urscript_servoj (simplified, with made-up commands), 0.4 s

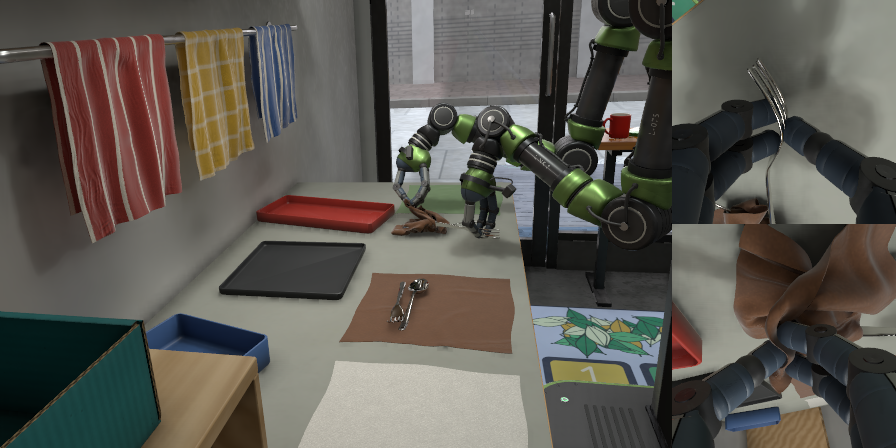R joints 1 6 108 25 -72 -155, 558 -84 68, 0 62 -79, -99 13 11, 0, tips 0 -7 146, 12 5 147, -12 7 147. L joints -36 -2 122 -36 -114 -104, 387 56 44, -4 -15 -99, 56 81 -15, 0, tips 0 7 144, 12 -9 147, -12 -8 147. Torso joints 549. Base. Camera 381 1334 515, 24 -91 -33, -97 -24 -6
right: servoj([0.0118, 0.1097, 1.8814, 0.4381, -1.2629, -2.7107])
right: rq_move(255)
right: set_thumb([0.000, -0.007, 0.146])
right: set_index([0.012, 0.005, 0.147])
right: set_middle([-0.012, 0.007, 0.147])
left: servoj([-0.6363, -0.0324, 2.1271, -0.6246, -1.9886, -1.8108])
left: rq_move(255)
left: set_thumb([0.000, 0.007, 0.144])
left: set_index([0.012, -0.009, 0.147])
left: set_middle([-0.012, -0.008, 0.147])
set_torso([0.549])
set_base([0.000, 0.000, 0.0000])

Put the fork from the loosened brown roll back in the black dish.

right: servoj([0.0186, 0.1179, 1.8717, 0.4414, -1.2622, -2.7171])
right: set_thumb([0.000, 0.015, 0.134])
right: set_index([0.012, -0.014, 0.138])
right: set_middle([-0.012, -0.011, 0.138])
left: servoj([-0.6373, -0.0670, 2.1606, -0.6601, -1.9397, -1.8800])
left: rq_move(254)
left: set_thumb([0.000, -0.017, 0.130])
left: set_index([0.012, 0.012, 0.137])
left: set_middle([-0.012, 0.013, 0.136])
